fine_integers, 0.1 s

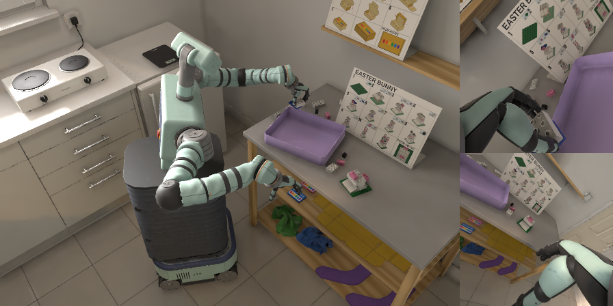R 378 -422 211, 0 0 -100, 99 17 0, 81, tips 13 -10 103, 18 89 104, 3 90 105. L 602 169 150, 0 0 -100, -93 -36 0, 42, tips 13 -4 105, 18 -58 105, 4 -59 105. Base. Camera 115 -1293 1298, 7 71 -70, 99 -14 -5
37847,-42151,21123,-20199,-24023,-3,8060,1269,-1046,10327,1781,8913,10422,340,8973,10524,60244,16906,14981,-25903,17712,37,4172,1349,-412,10477,1837,-5833,10544,369,-5855,10484,0,0,0

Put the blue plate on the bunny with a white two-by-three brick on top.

37856,-42036,21175,-20210,-24033,10,8060,1258,-1031,10331,1785,8896,10429,337,8961,10529,60247,17012,14960,-25914,17718,32,2721,1514,-3200,10130,1701,-4131,10013,361,-4893,10166,89,-1115,255
